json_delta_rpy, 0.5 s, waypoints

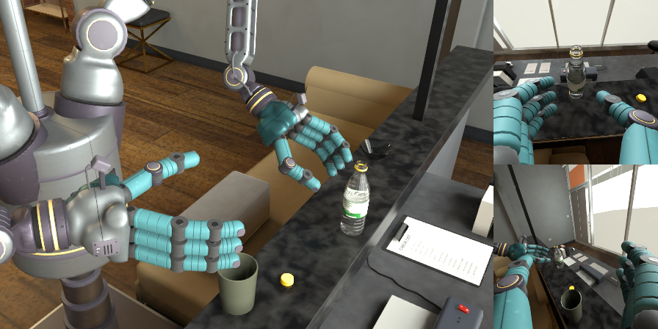R 625 -112 344, 56 82 -7, 82 -57 -12, 202, tips 0 -119 232, 37 116 235, 0 116 235, -37 116 235. L 638 375 147, 84 -6 -54, -7 -100 -1, 96, tips 0 64 232, 37 -60 235, 0 -60 235, -37 -60 235. Camera 1087 -665 874, -47 70 -54, 83 56 0

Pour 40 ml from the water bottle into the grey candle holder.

{"right": {"position": {"x": 0.5, "y": 0.3, "z": -0.3}, "index": {"index_x": 0.0, "index_y": -0.1, "index_z": 0.0}, "middle": {"middle_x": 0.0, "middle_y": -0.1, "middle_z": 0.0}, "ring": {"ring_x": 0.0, "ring_y": -0.1, "ring_z": 0.0}}, "left": {"position": {"x": 64.5, "y": -6.8, "z": -35.0}, "rotation": {"roll": 0.0, "pitch": 0.1, "yaw": 0.1}, "grip": 0.43, "thumb": {"thumb_x": 0.0, "thumb_y": -1.9, "thumb_z": 0.0}, "index": {"index_x": 0.0, "index_y": 1.6, "index_z": 0.0}, "middle": {"middle_x": 0.0, "middle_y": 1.6, "middle_z": 0.0}, "ring": {"ring_x": 0.0, "ring_y": 1.6, "ring_z": 0.0}}}
